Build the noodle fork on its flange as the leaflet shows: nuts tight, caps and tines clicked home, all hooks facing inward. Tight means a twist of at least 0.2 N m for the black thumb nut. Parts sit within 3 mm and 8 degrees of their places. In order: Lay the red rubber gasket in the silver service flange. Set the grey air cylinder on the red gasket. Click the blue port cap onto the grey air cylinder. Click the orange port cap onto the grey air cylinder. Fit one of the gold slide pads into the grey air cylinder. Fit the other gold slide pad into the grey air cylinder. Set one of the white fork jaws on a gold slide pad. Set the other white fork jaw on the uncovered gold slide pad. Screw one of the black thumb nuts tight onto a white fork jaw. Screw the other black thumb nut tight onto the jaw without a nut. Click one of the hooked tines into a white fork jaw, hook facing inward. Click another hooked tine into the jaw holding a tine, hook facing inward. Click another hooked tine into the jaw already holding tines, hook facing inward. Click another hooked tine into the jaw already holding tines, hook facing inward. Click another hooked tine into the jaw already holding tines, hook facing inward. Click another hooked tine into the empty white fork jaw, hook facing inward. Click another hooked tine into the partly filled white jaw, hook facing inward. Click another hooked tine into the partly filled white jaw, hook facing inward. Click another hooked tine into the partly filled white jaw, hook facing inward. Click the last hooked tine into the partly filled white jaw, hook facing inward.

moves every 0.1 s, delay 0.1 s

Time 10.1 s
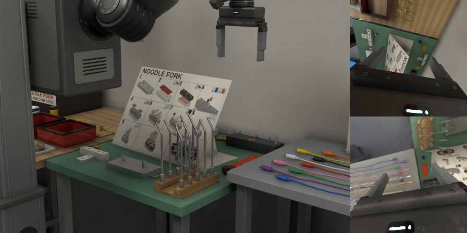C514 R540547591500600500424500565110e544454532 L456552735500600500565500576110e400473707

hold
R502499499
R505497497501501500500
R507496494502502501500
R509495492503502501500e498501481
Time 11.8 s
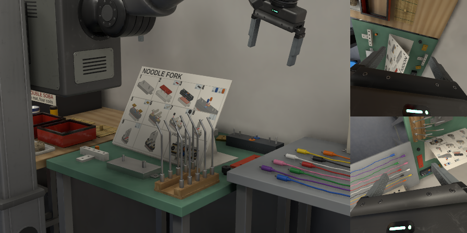C514 R558544573485593534431465563110e541476490 L456552734500600500565500576110e400473708

R504513499516494506500e503545477
R502515504517492506500e506549484
R499516510517490506500e509550491
R496517518518488506500e512551497
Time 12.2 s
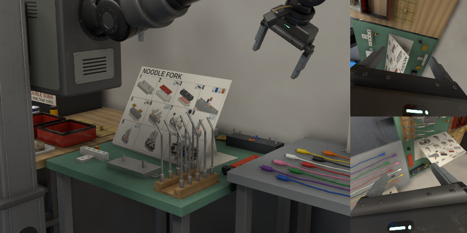C514 R559549573473581553429446546110e543496482 L456551734500600500565500576110e400473707

R494516525518487505500e515551506
R490515531518485504500e517549514
R487512537519483502500e519547521
R484510541518482501500e520540529 L500500500
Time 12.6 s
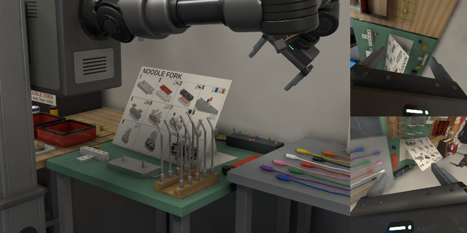C514 R556555584456563564428433516110e550516487 L456551734500600500565500576110e400473708

R481506546518480499500e522534538
R477505549517478498500e523529547
R473505550515477497500e522522553
R469504549513476495500e522512558
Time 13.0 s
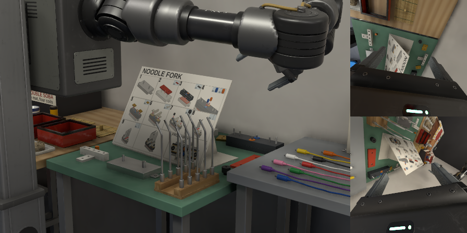C514 R547558602437547562428434477110e559528506 L456551734500600500565500576110e401473707

R466503547512475493500e520503562
R463503544510474491500e517495566
R464503539508474489500e513486567
R465503534507473487500e509479569
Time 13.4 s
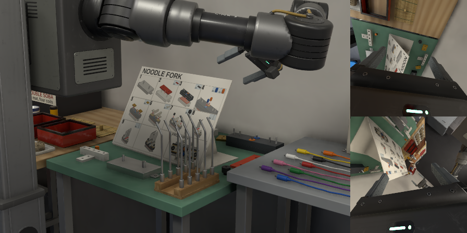C514 R533560621423546543437448443110e566527532 L456551734500600500565500576110e401473707

R469502529506473485500e503471567
R474501525504475484500e500465564
R482500520502477483500e493458559
R490500516501479481500e489454553
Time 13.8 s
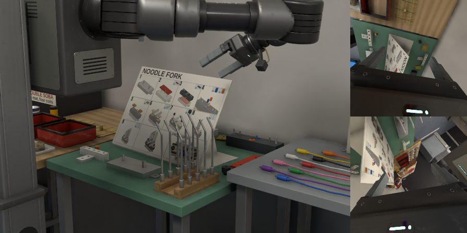C514 R522561633422560518454464419110e566513559 L456552734500600500565500576110e401473707

R501501513499484480500e485454545
R513501512498489479500e483454537
R525501510496494478500e482457530
R535500509496499477500e481460525
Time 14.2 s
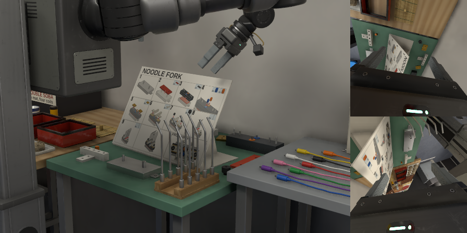C514 R524561638439580502464475410110e559495575 L456551735500600500565500576110e401472707

R541498507496503477500e482463517
R546495505497506478500e484468511
R548492503497508479500e486472507
R547490501498509481500e488476505
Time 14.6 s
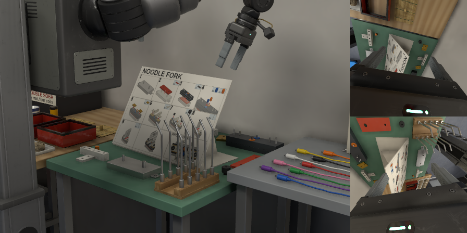C514 R541560641467594499453483413110e552482580 L456552734500600500565500576110e401473707

R544489500499509482500e489479503
R540488498499509484500e491483501
R534488498499508487500e492486501
R527489498500507490500e494489501
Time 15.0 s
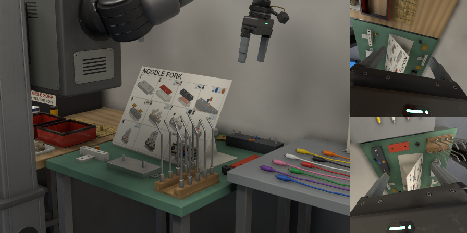C514 R558555641489599500440494420110e548474581 L456551734500600500565500576110e401472707

R521492498500505492500e495492500
R514494498500503494500
R507496499
hold
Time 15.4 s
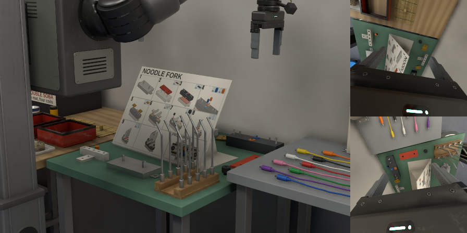C514 R566552640500600500435500424110e547471581 L456551734500600500565500576110e401473707

hold
R499512502500494500460
R498524504500486500460
R497540506499476500460
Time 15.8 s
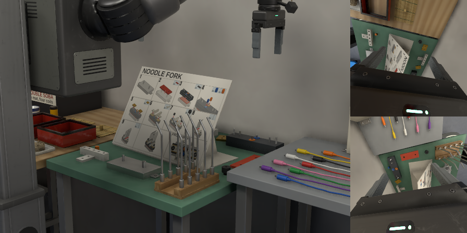C514 R566555640500600500439500421110e548474582 L456551734500600500565500576110e401473707

R496550510500469500462
R494561512500463500500e509538514
R495564512501460499500e510546515
R495567512501458499500e508550516
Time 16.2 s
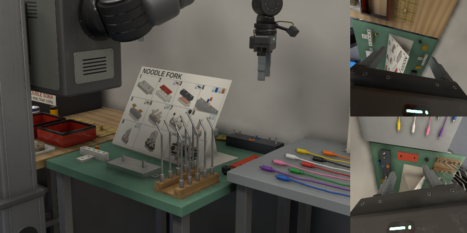C514 R564576644500600499480499402067e551488588 L456552734500600500565500576110e400473707

R495567512501458500500e503550518
R494566512500459500500e498548519
R494567512500459499500e494551520
R495560512501463499500e492545518
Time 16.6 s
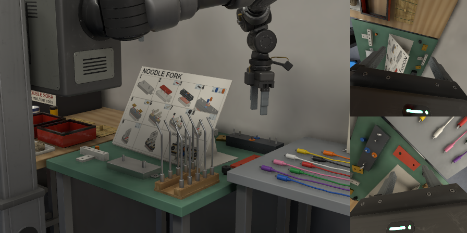C514 R562603649500600499538499407067e550508596 L456552734500600500565500576110e401473707

R496553510501467500500e490542514
R497539507501475500500e491530511
R498527504501483499500e495524507
R499513503501491499500
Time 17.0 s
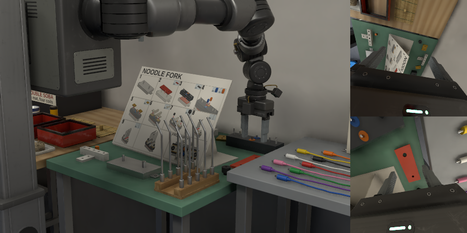C514 R560623653500600500573500431067e546522601 L456552734500600500565500576110e401473707

hold
hold
hold
R500509500
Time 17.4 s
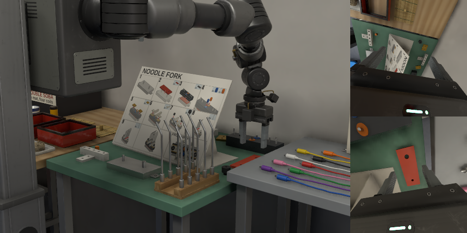C514 R560625653501600500576500435067e546523601 L456551734500600500565500576110e401473707

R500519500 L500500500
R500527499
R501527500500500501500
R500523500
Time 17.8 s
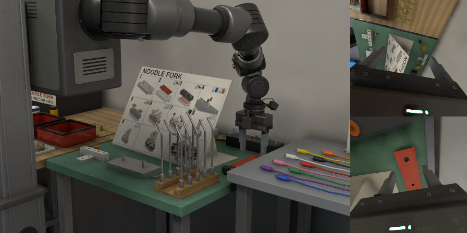C514 R560634653500600500576500435067e544530603 L456552734500600500565500576110e401473707

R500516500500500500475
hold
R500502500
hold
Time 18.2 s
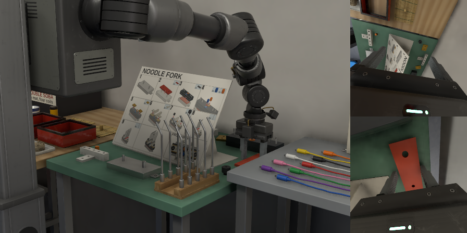C514 R560638653500600500576500435051e542534604 L456551734500600500565500576110e401473707

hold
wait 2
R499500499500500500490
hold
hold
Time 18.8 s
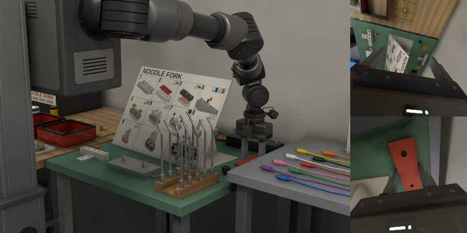C514 R560638653500600500576500435049e542534604 L456552734500600500565500576110e401473707

R500500500
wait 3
R501489500500501500500
R502477500500502500500
R504465500500505500500
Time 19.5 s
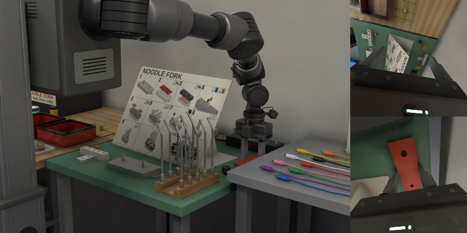C514 R560636653500600500575500434049e544530603 L456552735500600500565500576110e401473707

R505458498500508500500
R509446499500512500500
R510440499500514500500
R510440499500514501500
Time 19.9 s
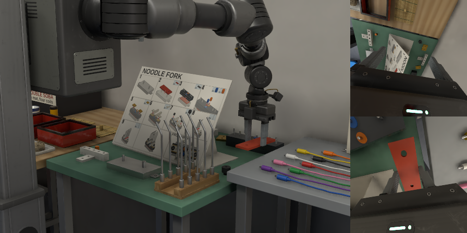C514 R563617653500600501566500425049e549517599 L456552734500600500565500576110e401473707

R507446498499512501500
R502454494499512500500
R494459491500512500500
R485471483500512500500e511476478
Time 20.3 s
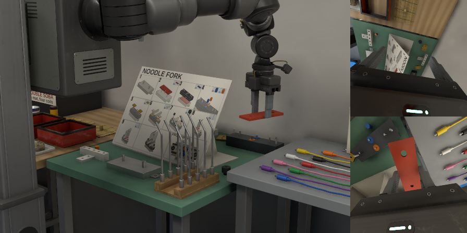C514 R565596651500600500552500414049e551505594 L456552735500600500565500576110e401473707

R475480477500511500500e512480475
R465487470499512501500e512481472
R458490465499513501500e511482471
R453491462499513501500e510486472
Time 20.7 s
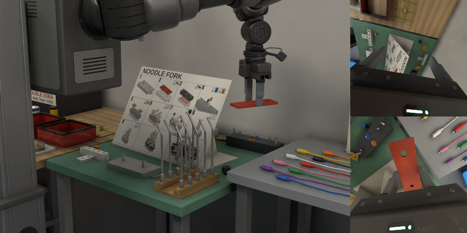C514 R554588642501600500536500407049e556497583 L456552734500600500565500576110e401473708

R449491460500514501500e507486475
R449490459500514501500e503483481
R450491461499514501500e501485487
R452492469499513501500e498490498
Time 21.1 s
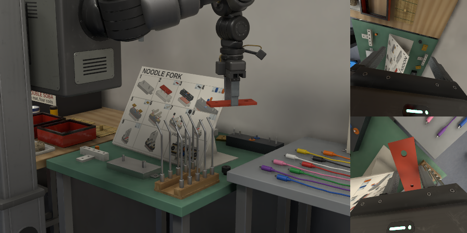C514 R534584625501600501518501402049e558491574 L456551734500600500565500576110e401473707

R452495478499513501500e494494510
R450496491499513501500e489495524
R448499502499512501500e482495537
R444499512499513501500e473495548
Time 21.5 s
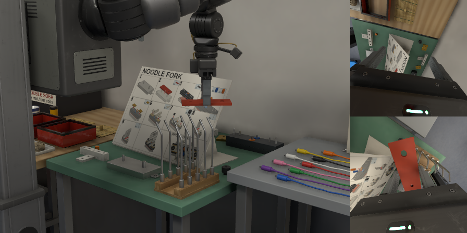C514 R515582618500600500499500400049e554488582 L456551734500600500565500576110e401473708

R439500517500514500500e466496555
R437500519500514500500e460497556
R439500519500514501500e458498551
R445501516500513501500e459500544
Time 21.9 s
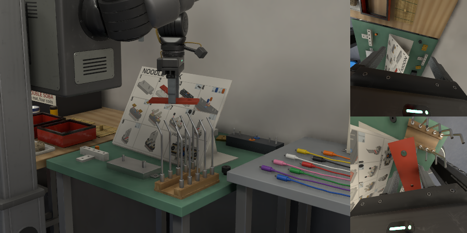C514 R491582625501600500480500402049e538487604 L456552735500600500565500576110e401473707

R455505513500512500500e463504536
R465514510500511500500e470512530
R472525508500512501500e475523526
R483535505501512501500e485532520
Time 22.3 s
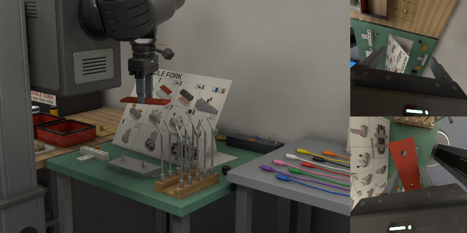C514 R473586630500600499464500407049e525491618 L456551734500600500565500576110e401473707

R493542502501511500500e494538514
R499551501500512500500e499546510
R501558500500513500500e497552508
R501557499500513500500e499553504 Le501500500
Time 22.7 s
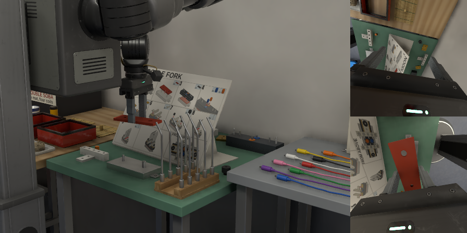C514 R470605631500600499448499414049e523509623 L456552734500600500565500576110e401473707

R500551499501511500500e501552499
R500539500501509500500
R500527500501506500500
R501513500
